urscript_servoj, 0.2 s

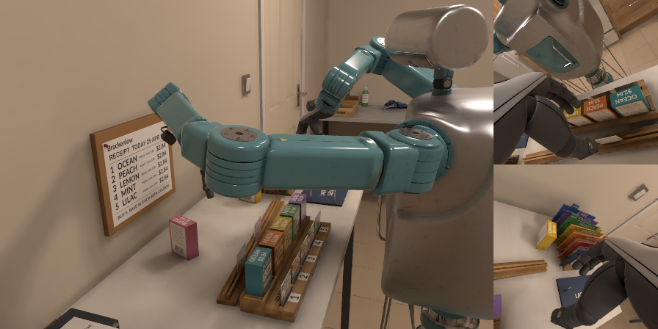R joints 128 24 -102 122 -96 98 -55, 430 -100 1083, 0 0 -100, 86 -50 0, 68, tips 15 5 124, 21 88 125, 4 88 125. L joints 107 55 -87 84 132 -110 -99, 426 301 1081, -1 -1 -100, 75 66 -1, 55, tips 15 -12 125, 21 -81 126, 4 -82 126. Torso joints 292. Base. Camera -101 943 1406, 56 -77 -30, -81 -58 -3
servoj([2.2405, 0.4108, -1.7776, 2.1359, -1.6755, 1.7078, -0.9630]) # right
rq_move(74) # right
set_thumb([0.015, 0.005, 0.124]) # right
set_index([0.021, 0.088, 0.125]) # right
set_middle([0.004, 0.088, 0.125]) # right
servoj([1.8664, 0.9566, -1.5265, 1.4652, 2.3054, -1.9136, -1.7231]) # left
rq_move(110) # left
set_thumb([0.015, -0.012, 0.125]) # left
set_index([0.021, -0.081, 0.126]) # left
set_middle([0.004, -0.082, 0.126]) # left
set_torso([0.292])
set_base([0.000, 0.000, 0.0000])

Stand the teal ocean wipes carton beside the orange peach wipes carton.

rq_move(73) # right
set_index([0.021, 0.088, 0.126]) # right
servoj([1.8717, 0.9510, -1.5224, 1.4545, 2.3016, -1.9092, -1.7112]) # left
rq_move(109) # left
set_thumb([0.015, -0.011, 0.125]) # left
set_middle([0.004, -0.082, 0.125]) # left
set_base([0.000, 0.000, -0.0001])
